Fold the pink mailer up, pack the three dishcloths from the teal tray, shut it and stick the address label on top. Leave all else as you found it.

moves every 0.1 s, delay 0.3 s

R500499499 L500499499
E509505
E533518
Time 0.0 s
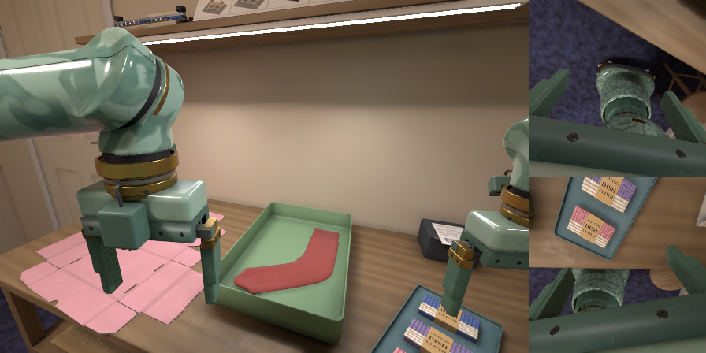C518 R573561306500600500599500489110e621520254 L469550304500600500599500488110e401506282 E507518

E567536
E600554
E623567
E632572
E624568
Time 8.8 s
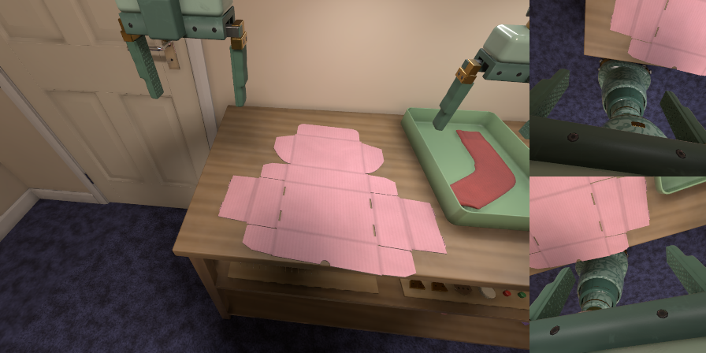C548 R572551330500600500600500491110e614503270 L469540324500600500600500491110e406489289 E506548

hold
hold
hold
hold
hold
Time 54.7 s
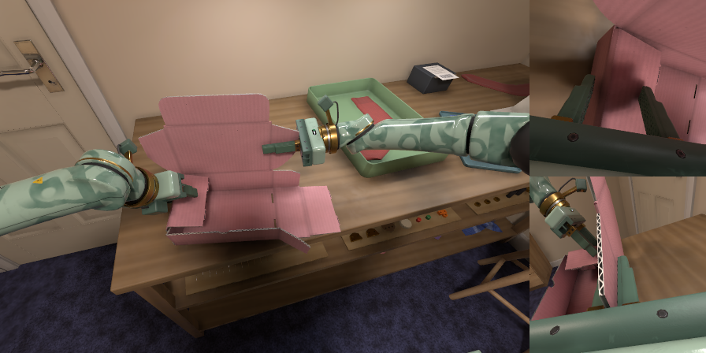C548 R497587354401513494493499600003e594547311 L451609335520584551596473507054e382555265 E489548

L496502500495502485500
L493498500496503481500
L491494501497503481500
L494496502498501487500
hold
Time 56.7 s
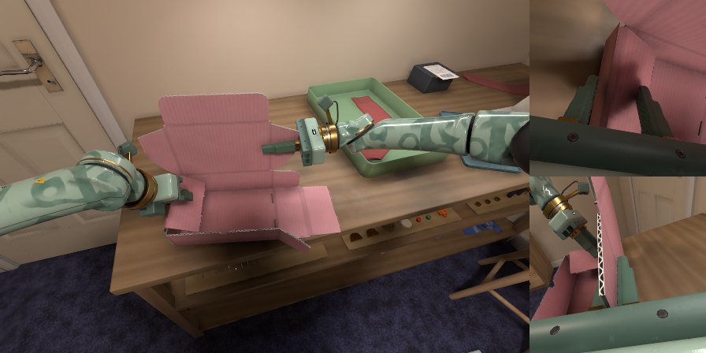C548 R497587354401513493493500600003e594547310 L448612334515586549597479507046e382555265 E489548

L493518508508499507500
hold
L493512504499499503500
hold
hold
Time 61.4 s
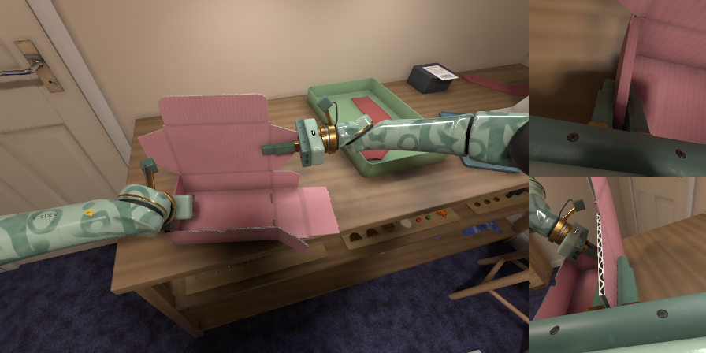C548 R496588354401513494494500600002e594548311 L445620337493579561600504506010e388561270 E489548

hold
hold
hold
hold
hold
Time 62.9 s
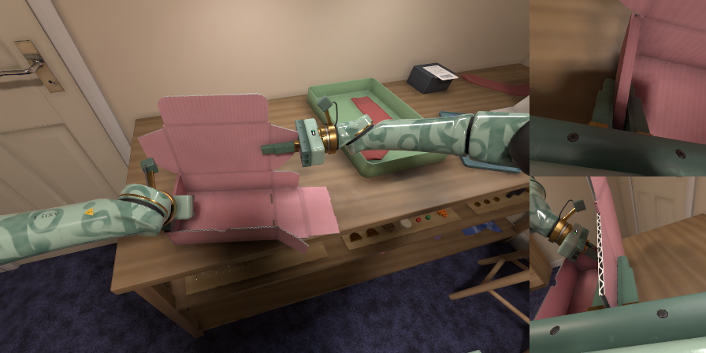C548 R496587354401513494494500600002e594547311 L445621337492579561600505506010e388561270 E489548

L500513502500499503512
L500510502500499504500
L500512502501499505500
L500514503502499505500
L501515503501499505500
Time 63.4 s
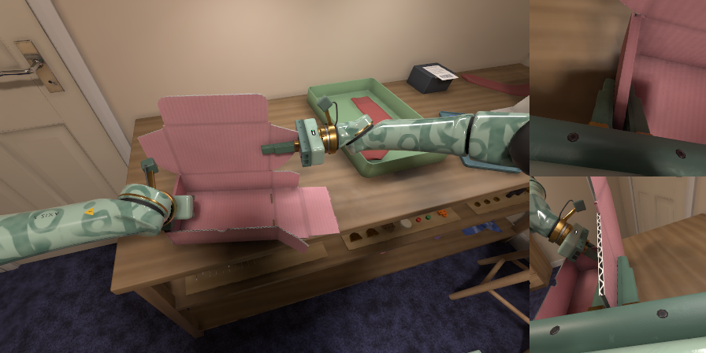C548 R496587354401513494494500600002e594547311 L445621337492579561600505507016e389561270 E489548

hold
hold
L501514503503498502500
hold
hold
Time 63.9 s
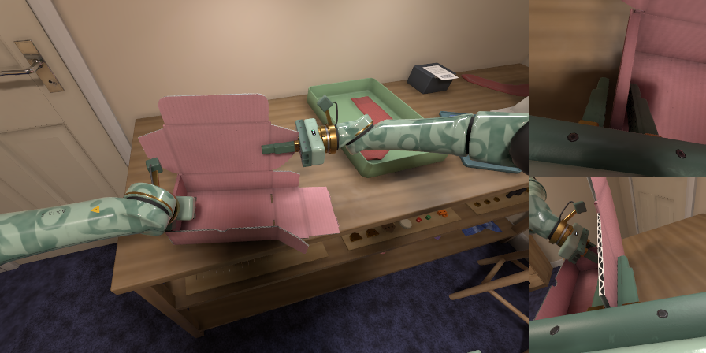C548 R496587354401513494494500600002e595547311 L445621337488580559599511505022e390561271 E489548

hold
hold
L501504504503499498500
L500496504504499494500
L499494505504499493500
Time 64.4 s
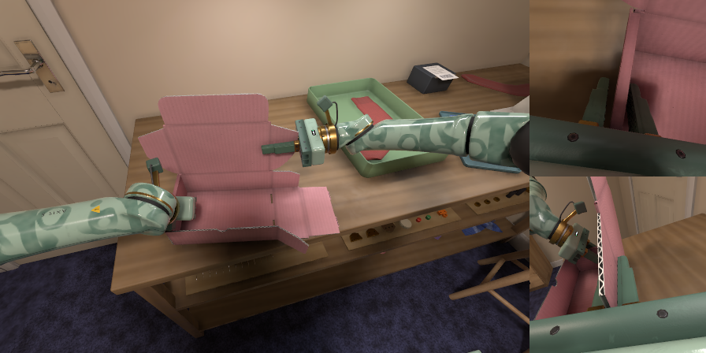C548 R496587354401513494494500600002e594547311 L445622337488580559599511505022e390561271 E489548

L500496503503499494500
hold
hold
hold
hold
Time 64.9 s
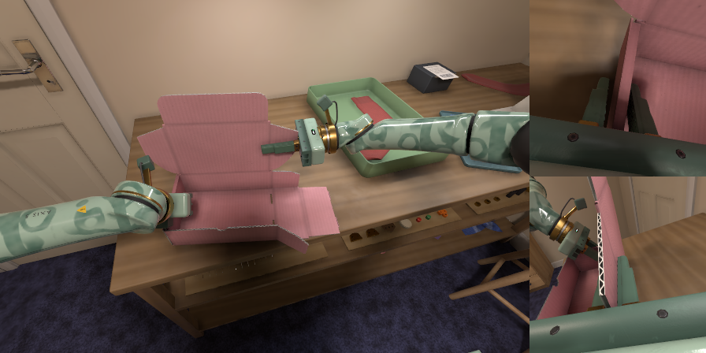C548 R496587354401513493493501600002e595547310 L445619337496579561600501506022e387560268 E489548

L499501501500500499500
R500510499499501499517 L499501501500500499478
R500507499e499498501
R500501499e500496501
hold
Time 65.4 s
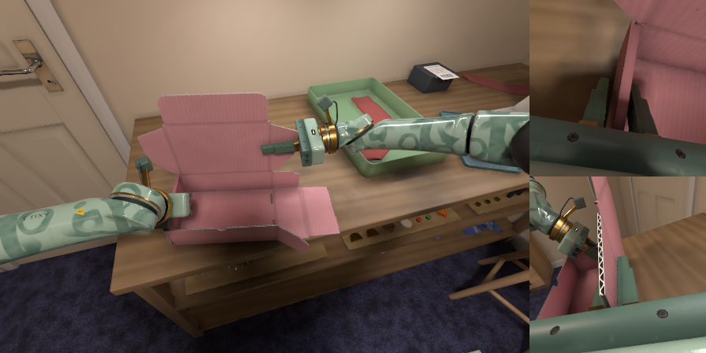C548 R496587354401513493493501600002e594547310 L445619337496579562600500506020e387560267 E489548

R513497500 L500504500
R536495502 L500508500
R551496504496502499500 L500511500
R551500505490505498500
R540506507483509497500
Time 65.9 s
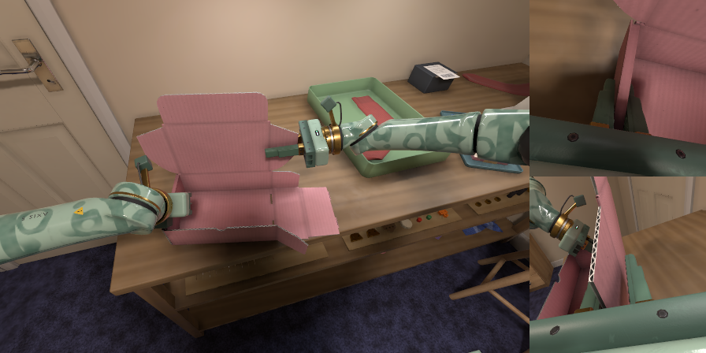C548 R500587353401514494494502600019e596546310 L445619337496579562600500506009e387560267 E489548

R525511507476513496500
R513514507473515496500
R507516507473515495500
R506516507473515495500
R505515507473516495500
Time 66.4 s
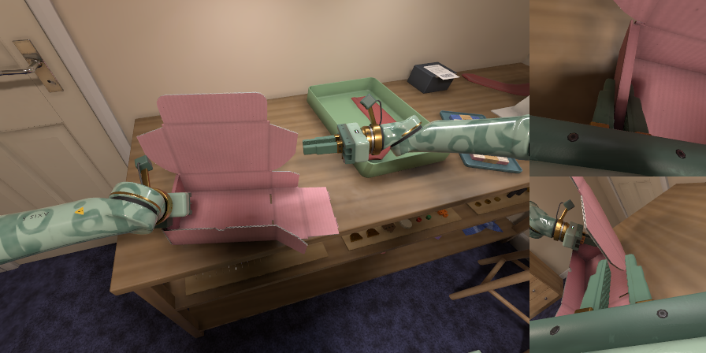C548 R521589356402519505511530595019e608542302 L445619337496579562600500506009e387560267 E489548

R505516506473516495500
R505516506473515495500e499493501
R505516507473515495500e498495502
R505516507473516495500e496495504
R505516506473516495500e494493505
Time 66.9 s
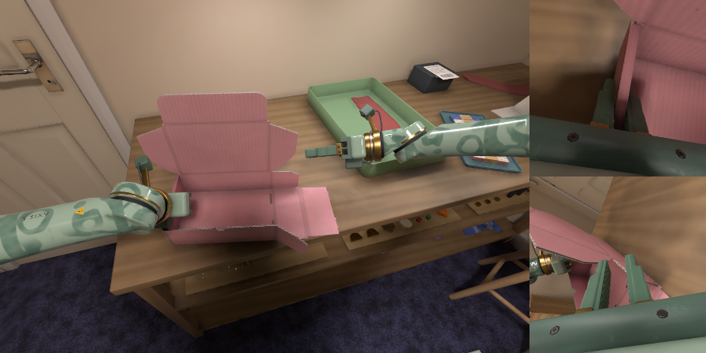C548 R524598359408535519539569562019e610537301 L445619337496578562600500506009e387561267 E489548

R505515507473515495500e489488508
R504511506478512496500e488488509
R501506503489506498500
hold
hold
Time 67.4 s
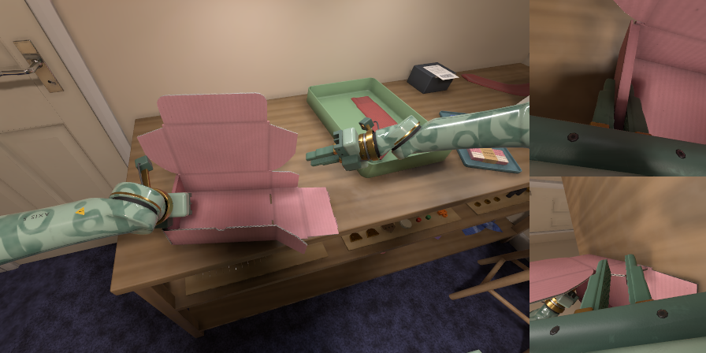C548 R527606363418553521556582510019e607534304 L445619338496578562600500506009e387561267 E489548

hold
hold
hold
R499501502
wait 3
R485509502500500497481
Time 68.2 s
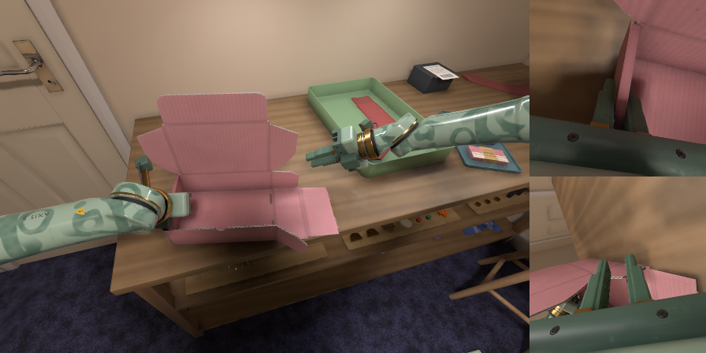C548 R527607363419555521557582504019e605532305 L445619337496578562600500506009e387561267 E489548

R471518504500501495500
R465522505500501494500
R470520501500501494500
R486512485502501491500
R501504469502501489500
R503499471502502489500
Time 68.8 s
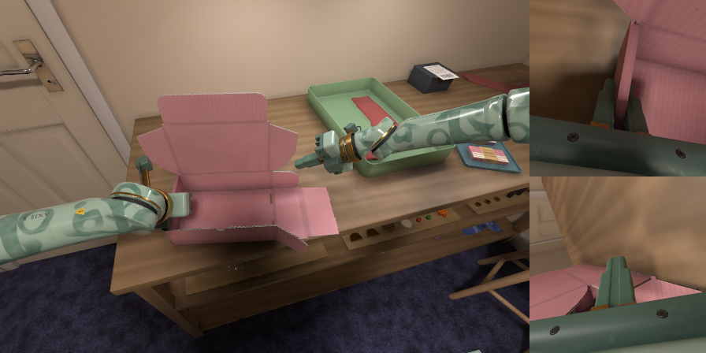C548 R517613364423560521562579503000e597534310 L445619337496578562600500506009e387561267 E489548

R497499481502502490500
R494499487502501490500e487481503
R495500487502501489500e489487503
R494501482501501487500e492490502
R484501481502501484500e483493506
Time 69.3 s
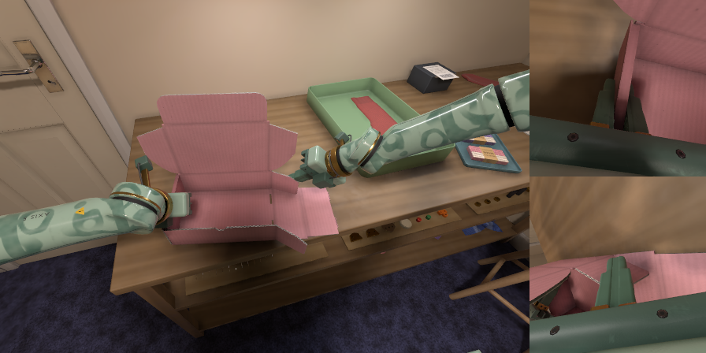C548 R514615353435571526575566504000e593525312 L445619338496578562600500506009e387561267 E489548

R473500482504502479500e464497513
R465500489505502475500e446496516
R461500499506502474500e432500515
R462500512506501474500e429506510
R467500521506501475500e436515505
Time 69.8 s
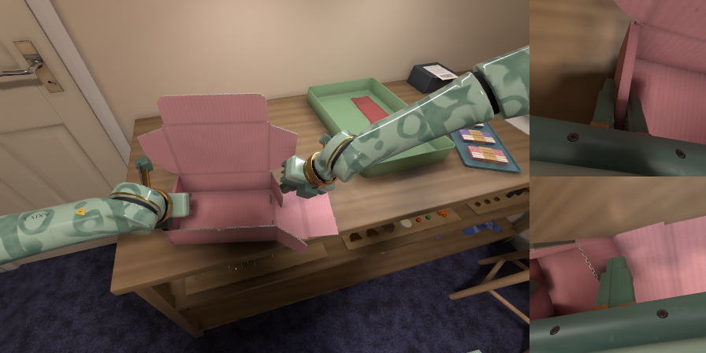C548 R507615344458585532590543505000e583520315 L445619338496578562600500506009e386561267 E489548

R479482511502500483500e464499499
R495463491496500494500e497479496
R513463475493500502500
R527480464491500506500
R534493459490499508500
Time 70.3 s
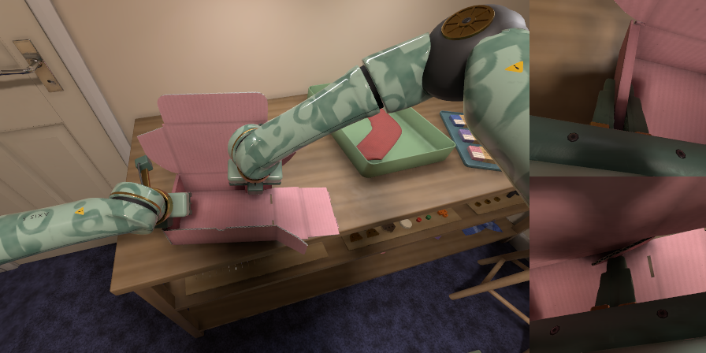C548 R492613347497591541600501505000e553522318 L445619337496578562600500506009e387561267 E489548

R536499457490499509500
R530502454491500508500
R520505450492500506500
R507511448493500503500
R497519449495500501500
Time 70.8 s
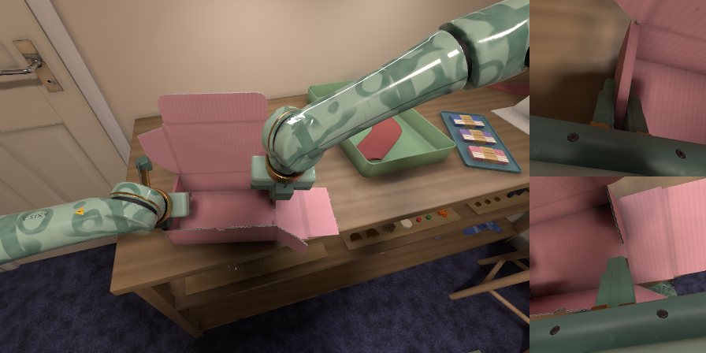C548 R506602328488596527599511506000e575513315 L445619337496578562600500506009e387561267 E489548

R495534467
R497547488498500500500e493547510
R499537499e502542505
R500515501
hold
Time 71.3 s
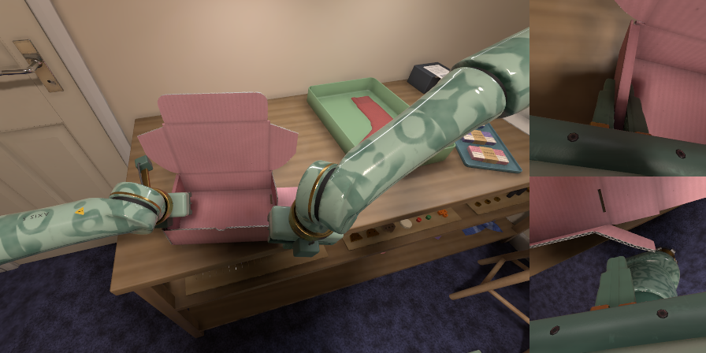C548 R510610304483597518598516505000e578520316 L445619338496578562600500506009e387561267 E489548

R500501501
R501501502
R510500513
R521498528
R519498538498500500500
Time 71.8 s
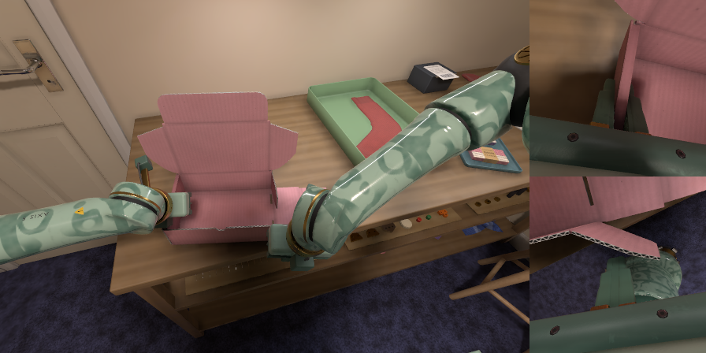C548 R510619303483597517598517505000e578531318 L445619337496578562600500506009e387561267 E489548

R508497543496499500500
R490497541495499500500
R475497536495499500500
R463498523495499500500
R456499509494499500500
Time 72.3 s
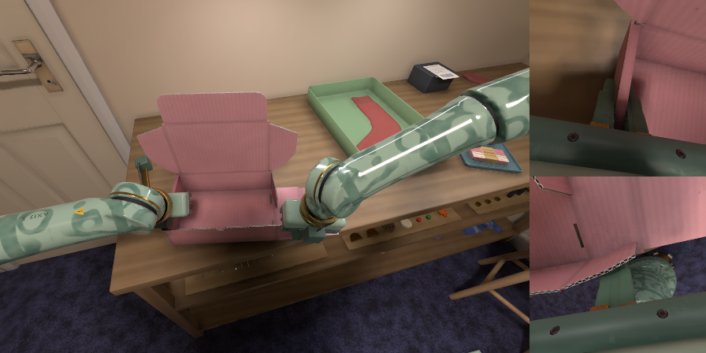C548 R516619317482598513598517505000e588528314 L445619337496578562600500506009e386560267 E489548

R458501491494499500500
R465500477495499500500
R480480483500500500500
R496456499505501500500e500463495
R520456513508501498500e517461491
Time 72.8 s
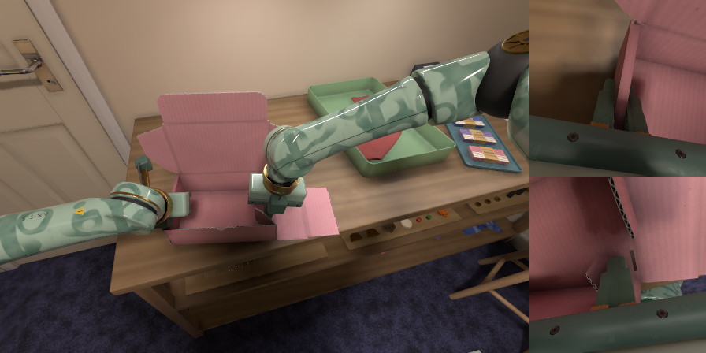C548 R498618325483599502598517505000e570529319 L445619337496578562600500506009e387560267 E489548

R540472521509501494500e529474490
R553488526508501492500e534485489 Le501502500
R558496528507501491500
R560501525506501495500
R560506522505501502500e562523479
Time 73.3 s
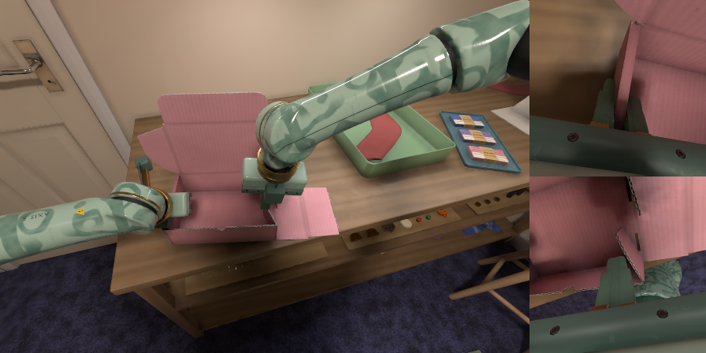C548 R501602325487598511599513506000e573515316 L445619337496578562600500506009e387561267 E489548

R559511518504501510500e575536467
R557517514503501517500e575538454
R545528510502500523500e560537452
R532540506501500525500
R519531504501501517500
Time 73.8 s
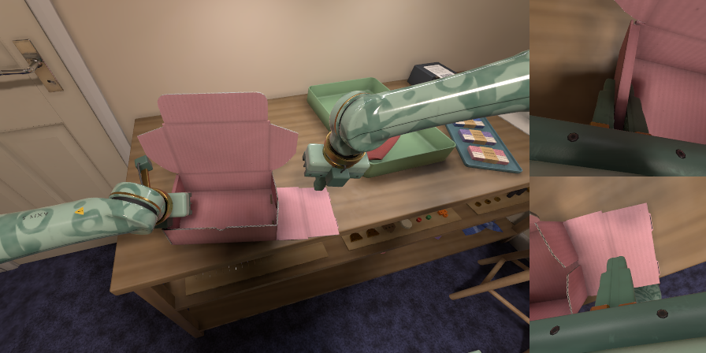C548 R532603338486597522599513505000e602521305 L445619337496578562600500506009e386560267 E489548

R508513503
R500502502500500501500
hold
hold
R498502500 L499508500499500495500
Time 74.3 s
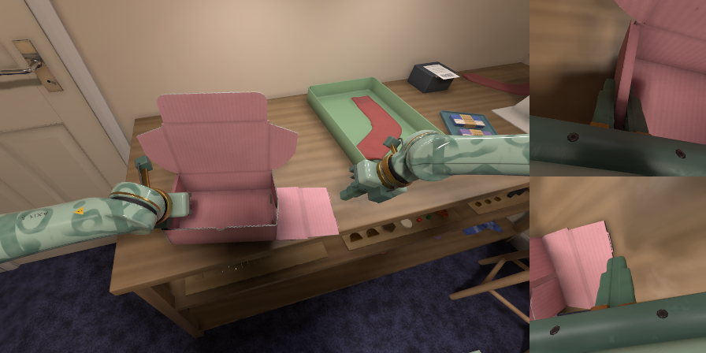C548 R547616341457587524590543505000e621535289 L445619337496578562600500506009e386560268 E489548

R497503499 L498505500500500491500
R496503499 L498504500500499490500
R495503500 L498504500500499491500
R487502500
R479502499
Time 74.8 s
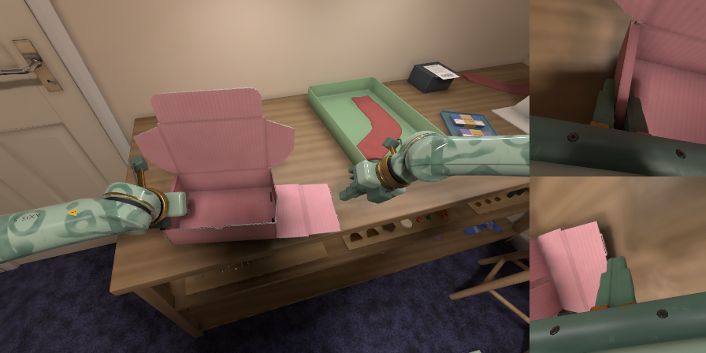C548 R546617341457587524590544505000e621535289 L445619337501578562600494506009e385560265 E489548

R479501499 L501504500499499503500
R485499500 L501505500499500507500
R486498499500500502500 L504506499499500508500
R486499500500500503500 L504508499499500507500
R487499500500500504500 L504509499499500503500
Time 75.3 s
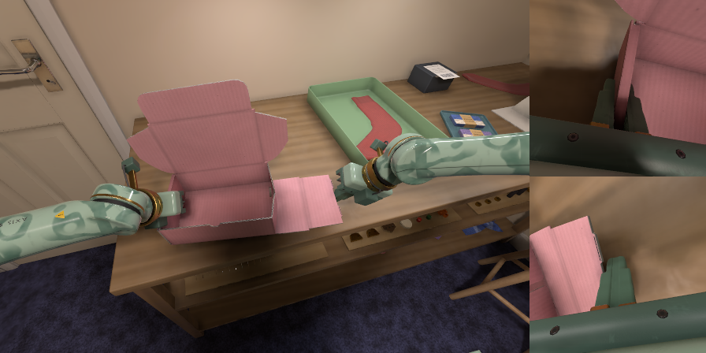C548 R539618340457587523590543505000e618536294 L444619337505578562599488506009e383560263 E489548

R488497500500500507500 L503511499
R486491499499500512500
R483484499499500514500 L502511499
R481480500500500510500
R479479500500500504500e493492507
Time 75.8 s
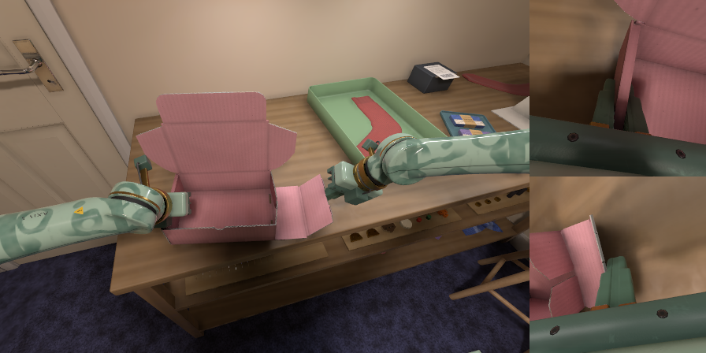C548 R533616340451584524587549505000e616537296 L445619338496578562600501506009e387560267 E489548

R478481500500500498500
R477483500500500494500
R477486500500500492500
R477488501501500492500
R485493501501500495500
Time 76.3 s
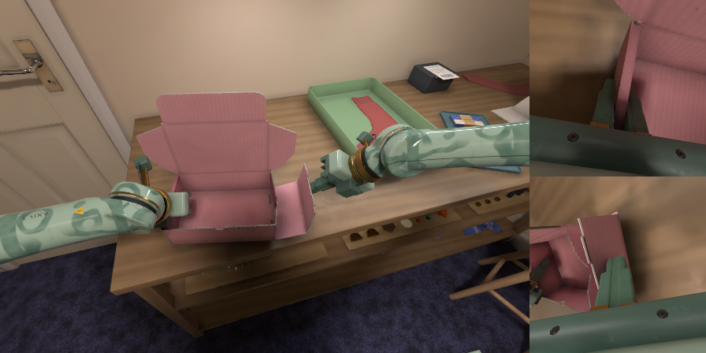C548 R524607339442578523581559504000e615534297 L444619338496578562600501506009e387560267 E489548

R494498501500500498500
hold
R500501501
R498502501500501500540
R488506501504503503540
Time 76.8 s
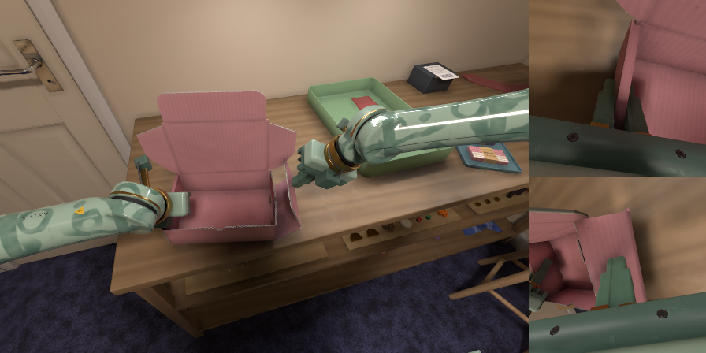C548 R515602339451584524587550505000e606530304 L444619338496578562600500506009e387560267 E489548

R477510501507504505538
R472512500506504506500
R473512499505503505500
R478508499505502501500
R483503499504502498500
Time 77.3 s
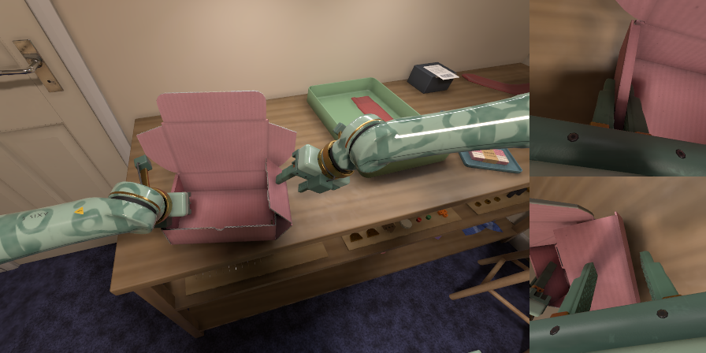C548 R511604339448580530585553504054e604533306 L444619338496578562600501506009e387560267 E489548

R490500500
hold
R500501501500500499500
hold
hold
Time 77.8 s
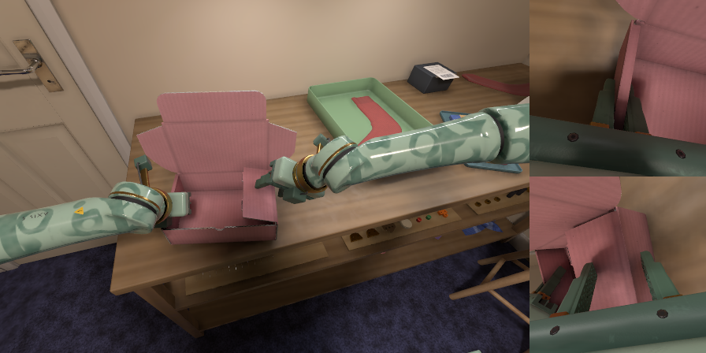C548 R500606338448576538584555504054e597540310 L445619338496578562600500506009e387560267 E489548

R500505501502501490493
R500508501504502481500e467486516
R499510501505502477500
R499509501505502478500
R500506501503501485500
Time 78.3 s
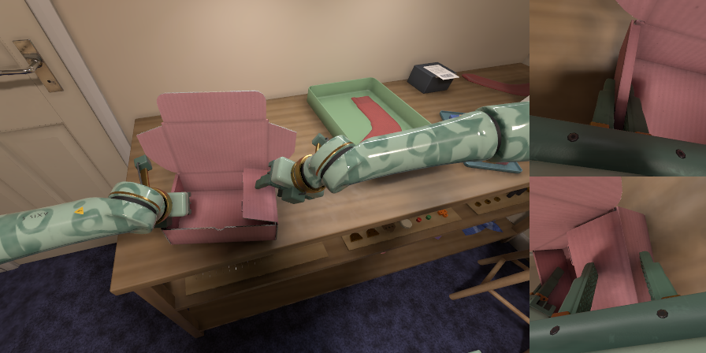C548 R500607339452579539586550504047e594539311 L444619338496578562600501506009e386560267 E489548

hold
hold
hold
hold
R499509501503500490500
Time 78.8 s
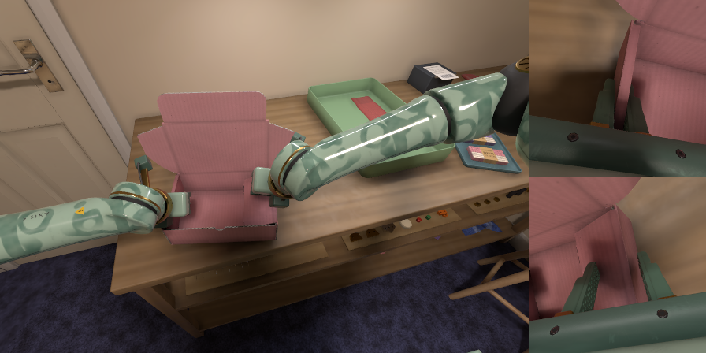C548 R500610339478586546597523505047e579534317 L445619338496578562600500506009e387560267 E489548

R499517503507501482500
R500520507511501484500
R503519510513501490500e471510503
R503512508509501495500
R501505504504500498500
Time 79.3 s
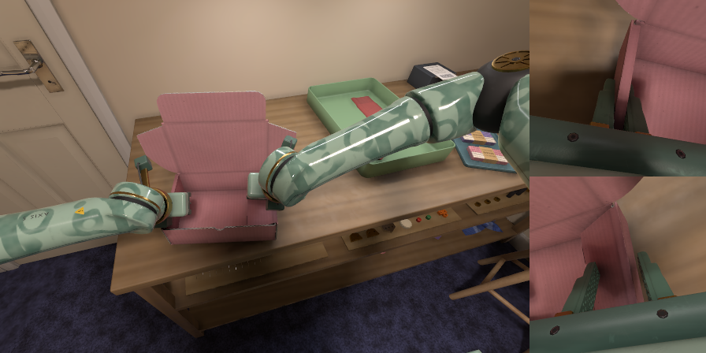C548 R500613339489585551599510505047e571534319 L445619338496578562600500506009e387560267 E489548

hold
hold
R502502501500500498462
R504502501500500496500
R506501501500501495500
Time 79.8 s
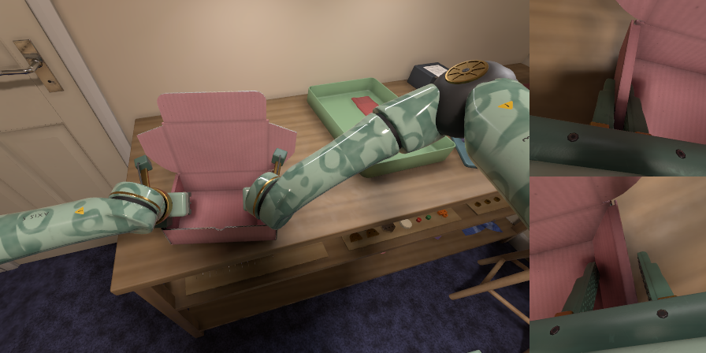C548 R501618341497579562600500505047e563537320 L445619338496578562600500506009e387560267 E489548

R506503501499501493500
hold
R501504501
R500504501499501496496
hold
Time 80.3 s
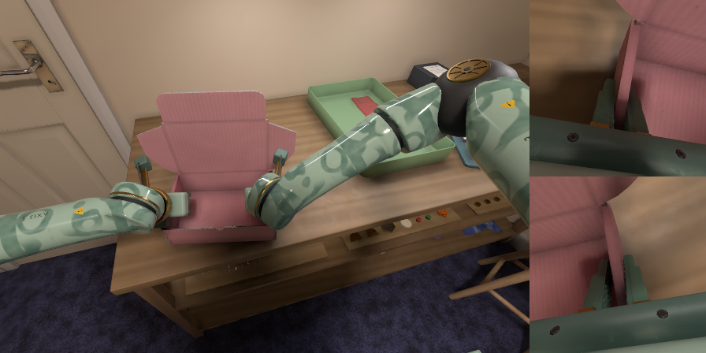C548 R502618341498578562600497506014e563536320 L444619338496578562600500506009e386560267 E489548

hold
hold
hold
R499507501
R499512501
R499516501499502498497
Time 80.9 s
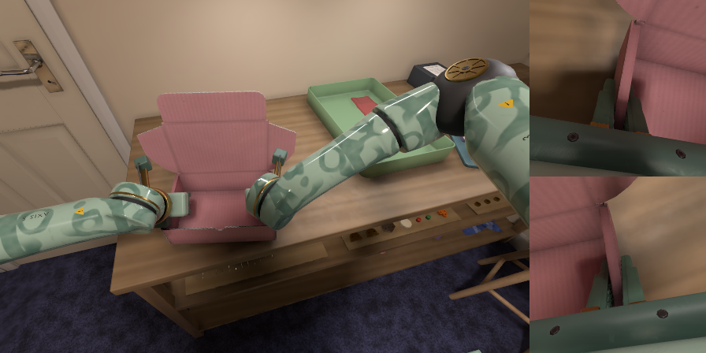C548 R503618341500578562600495506011e563536320 L444619338496578562600501506009e386560267 E489548

R499518501
R499516501499501497500
R499516501
hold
hold
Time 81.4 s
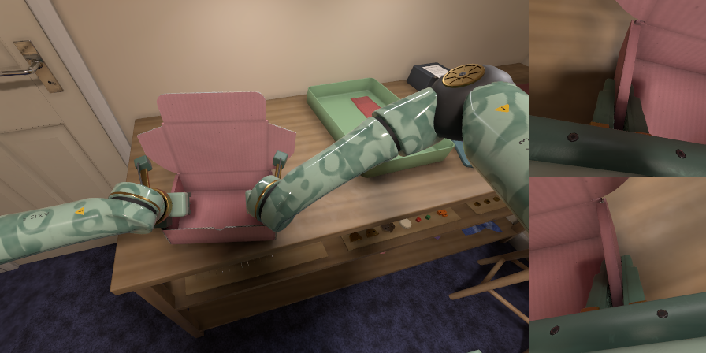C548 R503620342499578562600496506011e563538320 L444620338496578562600501506009e386561268 E489548

hold
R499514502
hold
hold
hold
